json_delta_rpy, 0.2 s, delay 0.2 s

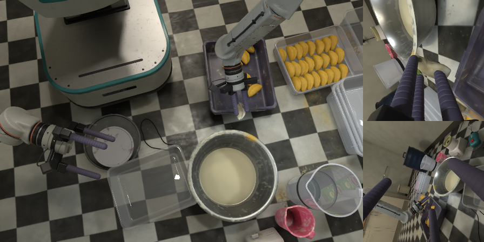R 540 -49 457, 53 83 -17, 77 -56 -31, 116. L 465 435 192, 77 3 -64, -64 -4 -77, 33. Camera 704 123 1193, -25 8 -96, 28 96 0

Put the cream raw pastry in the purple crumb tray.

{"left": {"position": {"x": -29.3, "y": 14.1, "z": -27.6}, "rotation": {"roll": 0.1, "pitch": -1.2, "yaw": -2.4}}}
